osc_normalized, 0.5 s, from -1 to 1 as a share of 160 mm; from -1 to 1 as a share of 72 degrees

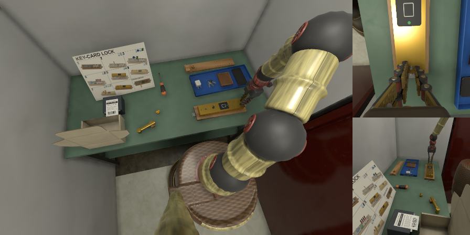R 431 -328 76, 0 0 -100, 100 3 0, 13. Base. Camera 34 177 939, 38 -6 -92, -17 -99 0

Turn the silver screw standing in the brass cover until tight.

[0.020, -0.005, -0.003, 0.003, 0.002, 0.407, 0.80, 0.000, 0.000, 0.000]
